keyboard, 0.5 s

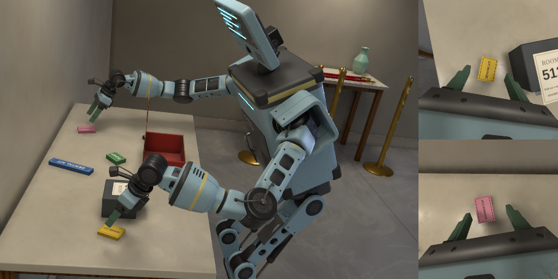R -425 758 1755, -48 86 -19, -36 0 93, 76. L -164 752 1033, -45 88 13, 30 0 96, 76. Base. Camera 1627, 6 41 91, 99 -15 0

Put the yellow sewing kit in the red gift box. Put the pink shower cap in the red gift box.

R> a1 f17 s10 L> a3 f21 w3
